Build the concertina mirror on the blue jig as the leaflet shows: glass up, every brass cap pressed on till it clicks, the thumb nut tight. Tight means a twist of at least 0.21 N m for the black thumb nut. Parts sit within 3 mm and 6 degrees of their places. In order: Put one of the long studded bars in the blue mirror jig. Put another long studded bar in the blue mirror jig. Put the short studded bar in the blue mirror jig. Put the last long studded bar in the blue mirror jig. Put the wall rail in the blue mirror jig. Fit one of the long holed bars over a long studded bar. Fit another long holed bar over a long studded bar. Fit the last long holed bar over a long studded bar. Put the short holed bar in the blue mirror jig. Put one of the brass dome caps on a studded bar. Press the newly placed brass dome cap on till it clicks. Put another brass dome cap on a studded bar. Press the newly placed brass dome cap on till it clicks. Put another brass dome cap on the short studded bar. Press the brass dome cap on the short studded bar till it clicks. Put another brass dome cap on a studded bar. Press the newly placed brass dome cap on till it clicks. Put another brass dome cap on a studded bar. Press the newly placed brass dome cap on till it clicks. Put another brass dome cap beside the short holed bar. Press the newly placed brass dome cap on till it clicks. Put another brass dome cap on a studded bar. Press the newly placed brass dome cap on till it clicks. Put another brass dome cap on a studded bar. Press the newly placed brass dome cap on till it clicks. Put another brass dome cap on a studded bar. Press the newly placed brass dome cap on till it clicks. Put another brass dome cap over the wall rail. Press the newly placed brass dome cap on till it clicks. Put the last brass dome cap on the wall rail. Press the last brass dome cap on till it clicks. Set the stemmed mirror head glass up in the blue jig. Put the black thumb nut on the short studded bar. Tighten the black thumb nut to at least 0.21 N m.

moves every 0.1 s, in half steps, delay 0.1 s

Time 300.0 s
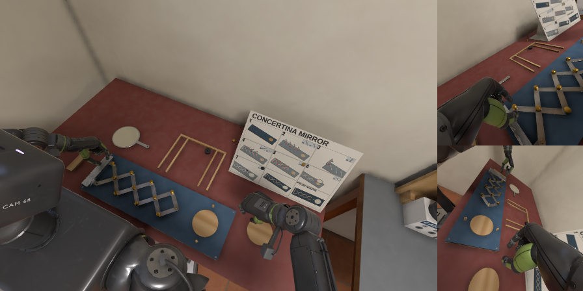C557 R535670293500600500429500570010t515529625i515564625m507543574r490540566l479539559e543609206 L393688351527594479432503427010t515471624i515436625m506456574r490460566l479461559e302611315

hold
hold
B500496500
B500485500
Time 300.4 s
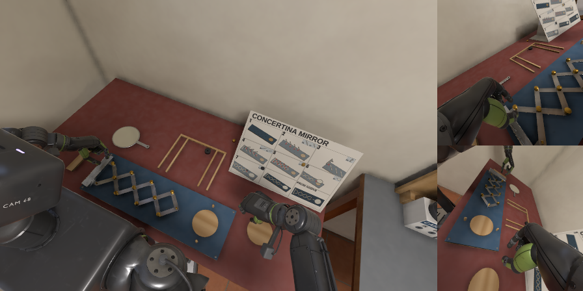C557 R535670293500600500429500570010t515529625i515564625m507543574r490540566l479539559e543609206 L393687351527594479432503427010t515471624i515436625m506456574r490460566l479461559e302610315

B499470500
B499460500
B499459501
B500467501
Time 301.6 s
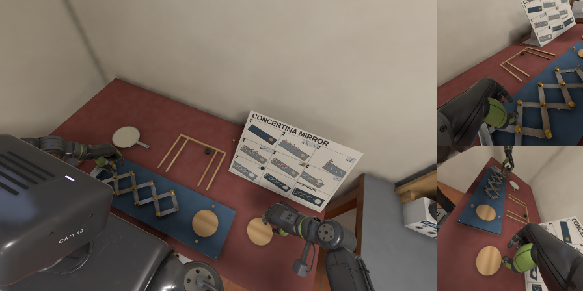C557 R553670284500600500429500570010t515529625i515564625m507543574r490540566l479539559e561609198 L411687342527594479432503427010t515471624i515436625m506456574r490460566l479461559e319610306

hold
hold
L520500511t500503500i499496500
L544500519
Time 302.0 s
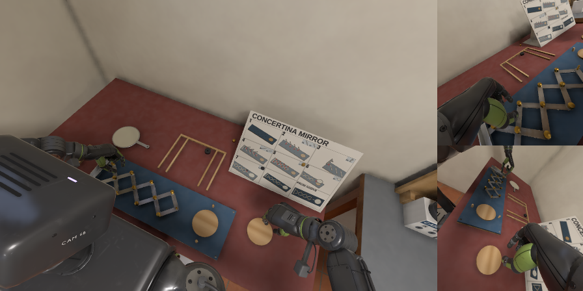C557 R553670284500600500429500570010t515529625i515564625m507543574r490540566l479539559e561609198 L412687342527594479432503427010t515471624i515436625m506456574r490460566l479461559e320610306

L567500532
L582500539
L593498542
L597498544
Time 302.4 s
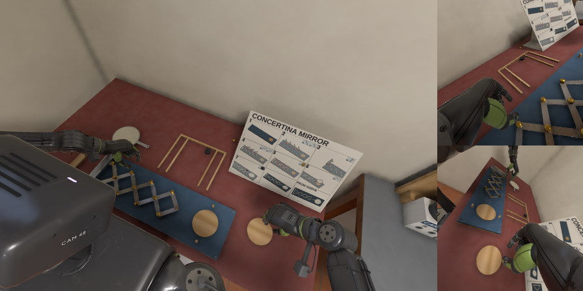C557 R553670284500600500429500570010t515529625i515564625m507543574r490540566l479539559e561609198 L427688349527594478432502427015t515474624i515432625m506456574r490460566l479461559e325621322

L601498545
L601500543
L601500543e591536580
L599498544501498498500
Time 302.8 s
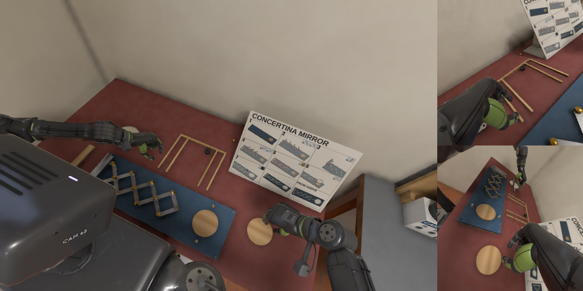C557 R553670285500600500428500570010t515529625i515564625m507543574r490540566l479539559e561609198 L449688359526594478432502427015t515474624i515432625m506456574r490460566l479461559e341632343

L599498544
L598498542
L600498543
L599498544
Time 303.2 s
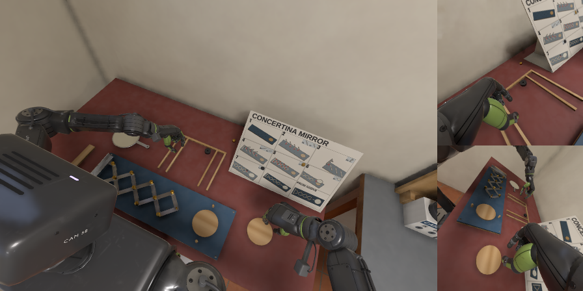C557 R553670285500600500428500570010t515529625i515564625m507543574r490540566l479539559e561609198 L471688369527594478432502426015t515474624i515432625m506456574r490460566l479461559e361638356

L599498544e602502531
L597498544
L597500544
L597500544
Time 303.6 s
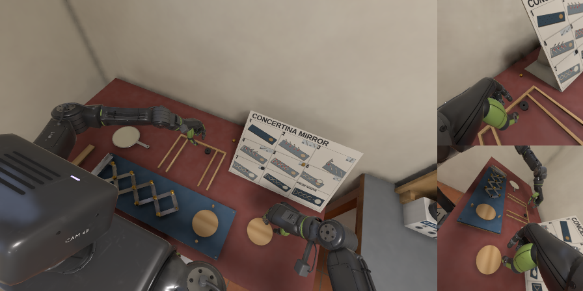C557 R553670285500600500428500570010t515529625i515564625m507543574r490540566l479539559e561609198 L493688379527594478432502427015t515474624i515432625m506456574r490460566l479461559e383639363

L597498544
L596498546
L596504546503498499500
L593514544
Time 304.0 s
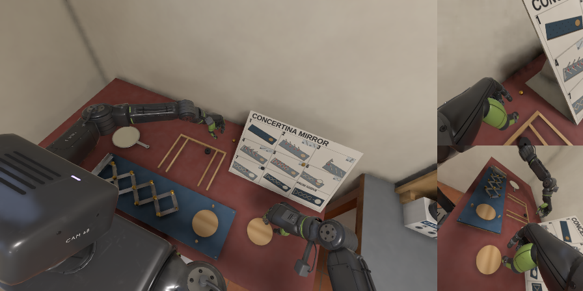C557 R553670285500600500428500570010t515529625i515564625m507543574r490540566l479539559e561609198 L515688389527594478432502427015t515474624i515432625m506456574r490460566l479461559e407640363

L571532533
L547546524
L520550515
L504544508
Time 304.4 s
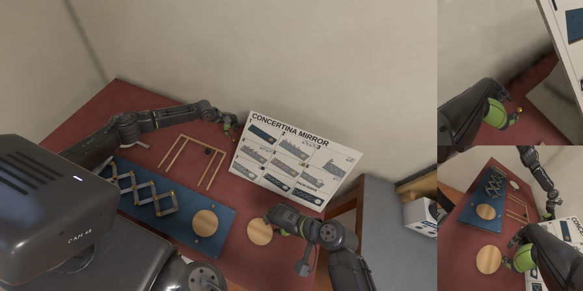C557 R554670284500600500428500570010t515529625i515564625m507543574r490540566l479539559e561609198 L529696395527594478432502426015t515474624i515432625m506456574r490460566l479461559e429642356

L495526502501498498500
L496508501
hold
hold
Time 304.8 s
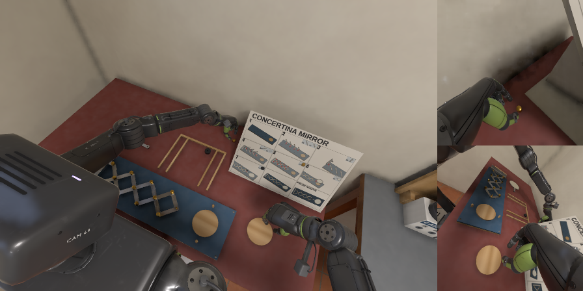C557 R553670285500600500428500570010t515529625i515564625m507543574r490540566l479539559e561609198 L529701396527594479433503426015t515474624i515432625m506456574r490460566l479461559e432645354

hold
hold
L495498496
hold
hold
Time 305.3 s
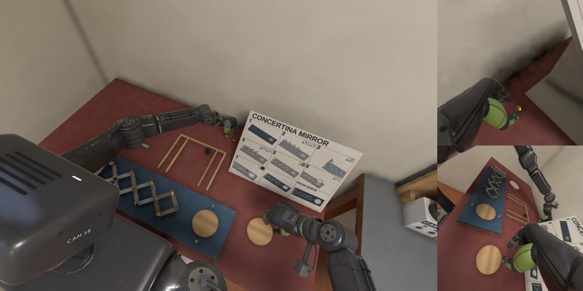C557 R553670284500600500429500570010t515529625i515564625m507543574r490540566l479539559e561609198 L529701396527594479433503426015t515474624i515432625m506456574r490460566l479461559e432645354

L496496499
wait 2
L501504496
L510516491
L511524487
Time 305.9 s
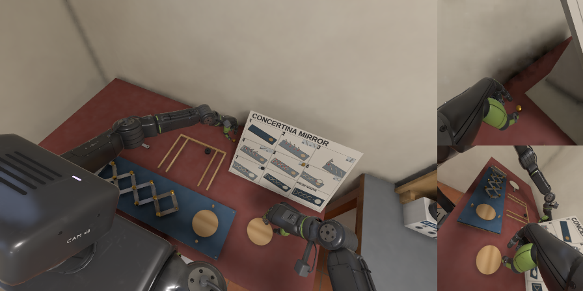C557 R553670284500600500428500570010t515529625i515564625m507543574r490540566l479539559e561609198 L529701396527594479433503426015t515474624i515432625m506456574r490460566l479461559e432645354

L505524491502500501500
L499520497
L496516499
L496510499
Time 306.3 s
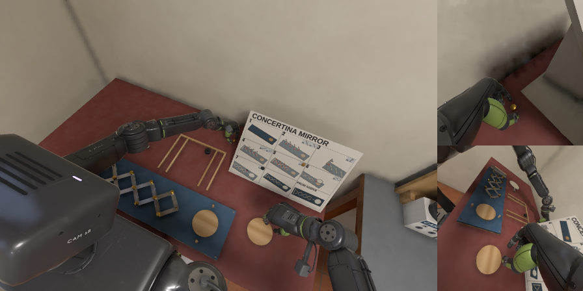C557 R554670284500600500429500570010t515529625i515564625m507543574r490540566l479539559e561609198 L531707394527594479433503426015t515474624i515432625m506456574r490460566l479461559e435647351

L497508497
hold
L499504497
L499502497t499496500i500504500
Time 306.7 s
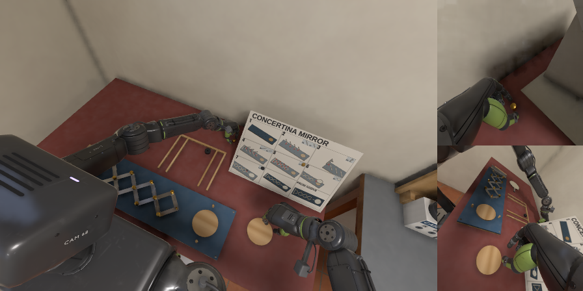C557 R553670284500600500428500570010t515529625i515564625m507543574r490540566l479539559e561609198 L531707394527594479433503426015t515474624i515432625m506456574r490460566l479461559e436647350

hold
Lt500496500
L496500499t500496500i500504500
Lt500496500i500504500
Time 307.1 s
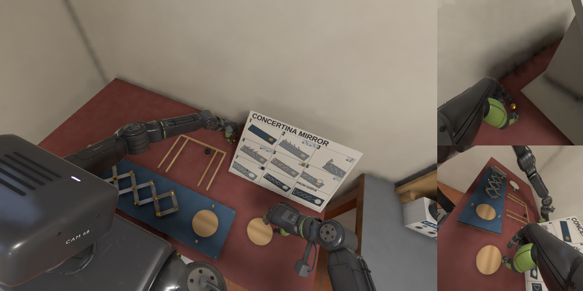C557 R553670284500600500428500570010t515529625i515564625m507543574r490540566l479539559e561609198 L531707394527594479433503426011t515472624i515436625m506456574r490460566l479461559e436647350

Lt500496500
L496500499t500496500i501504500
Lt500496500i501504500
Lt499496500i500504500
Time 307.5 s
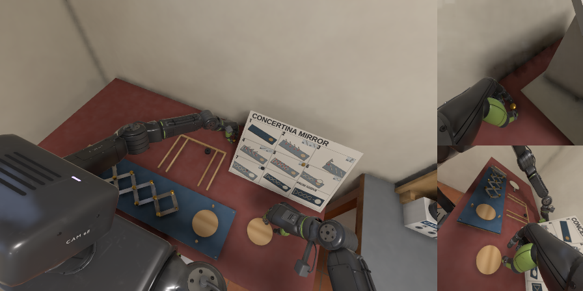C557 R553670284500600500429500570010t515529625i515564625m507543574r490540566l479539559e561609198 L531707394527594479433503426006t516469624i516440625m506456574r490460566l479461559e436647350

Lt500499500i500501500
Lt500494498i500505498m500500499r500500499l500500499
Lt500491497i501508497m500500497r500500497l501500497
hold
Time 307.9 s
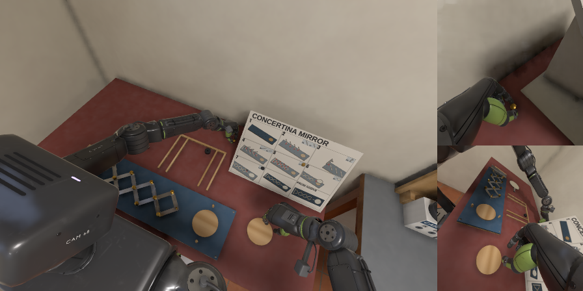C557 R553670284500600500429500570010t515529625i515564625m507543574r490540566l479539559e561609198 L531707394527594479433503426004t516468625i516441626m506456574r490460566l479461559e436647350

Lt500491498i501508498m500500497r500500497
Lm500500497r500500497l501499497
Lm500500497
Lm500500497r500500497
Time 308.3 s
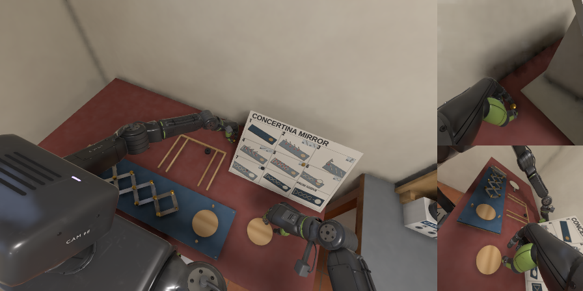C557 R553670284500600500428500570010t515529625i515564625m507543574r490540566l479539559e561609198 L531707394527594479433503426003t516467624i516442625m506456570r490460562l479461556e436647350

L496494499t500491497m500500497r500499497l500500498
L496488499
L497472497t500492498i501507498m500500497r500499498l500499498
L497456497t500495499i501504499r500499499l500499499e488476517
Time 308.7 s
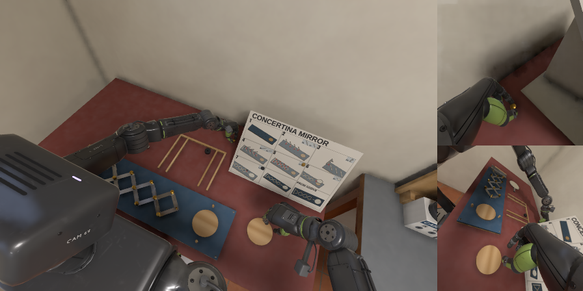C557 R553670285500600500428500570010t515529625i515564625m507543574r490540566l479539559e561609198 L531707394527594479433503426003t515467624i516442626m506456567r490459558l479460553e435647351

L486440497t500496499m500500499r499499500l500499500
L470428496m500500501r499499502l500500502
L445432494m500501502
L419450489
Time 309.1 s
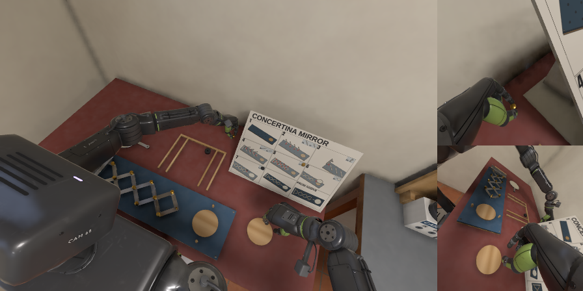C557 R554670284500600500428500570010t515529625i515564625m507543574r490540566l479539559e561609198 L529695394527594480433503426004t515467624i516441626m506455566r490458558l479459553e428642357

L401472487t501494498i501506498
L393488486t501493498i501507497m500500499r500500499l500500499e390496524
L393496486t501492498i501508497m500499498r500500498e392496514
L393500486t501491497l500499498e395500504
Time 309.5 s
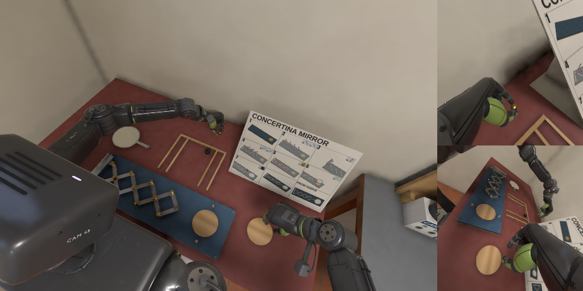C557 R553670285500600500429500570010t515529625i515564625m507543574r490540566l479539559e561609198 L510688391527594480433504426003t515467624i516442626m506456567r490458560l478459554e405640364

L393500486m500499498r500499498e398500497
L391500486m500500498r500499498l500499498e396496490
L391500484m500500498e396490483
L393500480
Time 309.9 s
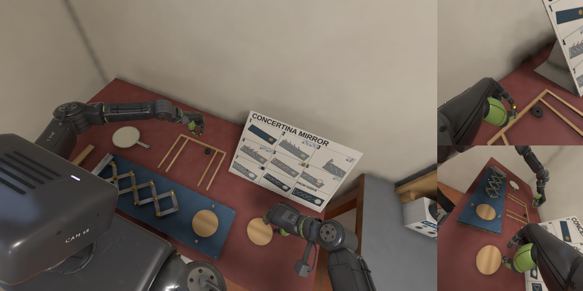C557 R553670284500600500429500570010t515529625i515564625m507543574r490540566l479539559e561609198 L487688388527594480433504426003t515467624i516442625m506455565r490457557l478458552e382639363

L395500473
L398500463
L401500456
L405500451
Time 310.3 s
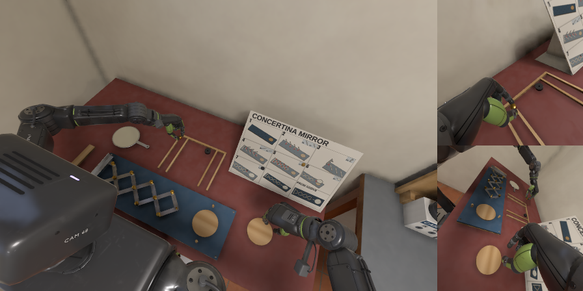C557 R553670284500600500429500570010t515529625i515564625m507543574r490540566l479539559e561609198 L465688382527594480433504426003t515467624i516442625m506455563r490457556l478458551e361637356

L409498446
L409500444
L409500444500502500500t502492498
L409500444
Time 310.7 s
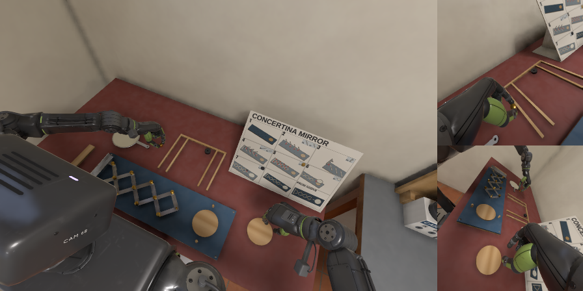C557 R553670285500600500428500570010t515529625i515564625m507543574r490540566l479539559e561609198 L445689371527594480433503426003t515467624i516442625m506455563r490457556l478458551e342632344

L410500442
L410500442
L409500444
L409500444
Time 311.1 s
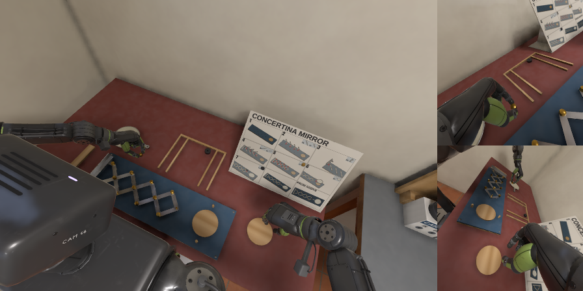C557 R553670284500600500428500570010t515529625i515564625m507543574r490540566l479539559e561609198 L426689358527594480433504426003t516467624i516442625m506455563r490457556l478458551e327623326

L412500442497502501500e463440399
L412500442
L413500445
L414504449e494450401
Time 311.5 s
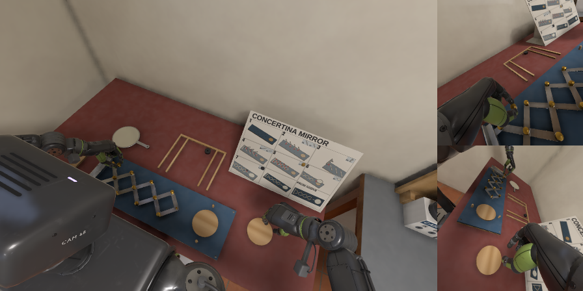C557 R553670284500600500428500570010t515529625i515564625m507543574r490540566l479539559e561609198 L407688346527594479432503426003t516467624i516442625m506455563r490457556l478458551e319610304

L423506454
L433512460
L448522467t501492498i501507498
L469532481t501493499i501506498
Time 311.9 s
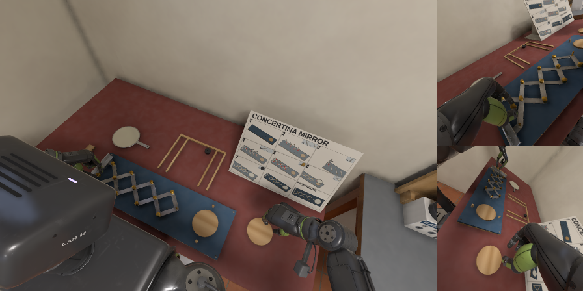C557 R553670284500600500428500570010t515529625i515564625m507543574r490540566l479539559e561609198 L390690335527594479433503426003t516467624i516442625m506455563r490457556l478458551e319604282

L486530493t500496499i500504499m500500501r500500501l501501501
L496516499m500500503r500501502l501501502
L499504502m500501503r500501503l501501503
Lm500501503
